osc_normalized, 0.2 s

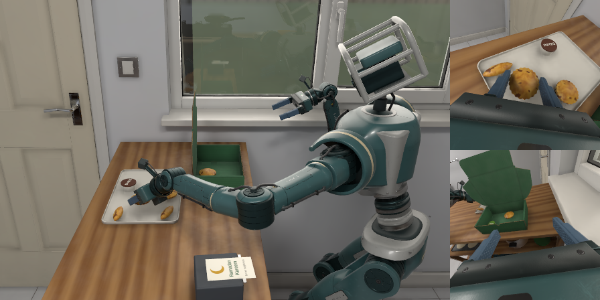R 451 -148 202, 66 65 -38, 70 -71 0, 110. L 585 478 60, 79 -7 -61, -8 -100 1, 58. Base. Camera -314 1252 765, 54 -73 -42, -80 -60 1

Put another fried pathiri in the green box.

[0.000, 0.000, 0.000, 0.000, 0.000, 0.000, -1.00, -0.051, -0.019, 0.078, 0.013, 0.039, -0.039, -0.01, 0.000, 0.000, 0.000]
